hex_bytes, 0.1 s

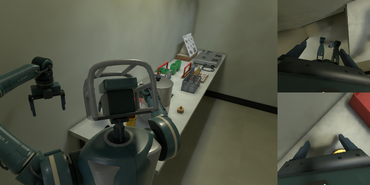R -185 742 1229, -21 91 36, 86 0 50, 96. L -368 479 756, 0 100 0, 86 0 52, 110. Base. Camera 1574, 3 44 90, 100 -6 0

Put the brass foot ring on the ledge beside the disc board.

7E08467297DD738882209800800800800800800000800800800
